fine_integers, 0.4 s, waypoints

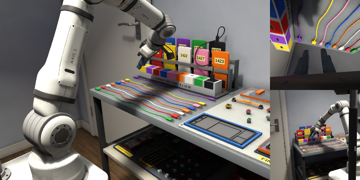R 584 168 878, 3 66 -75, -97 -17 -19, 24. Base. Camera -181 -621 1152, 63 70 -34, 72 -69 -7
58405,16834,87826,-19706,15410,5383,2434,0,0,0

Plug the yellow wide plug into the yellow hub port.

58805,24261,81392,-15498,17131,8153,2434,8,0,0
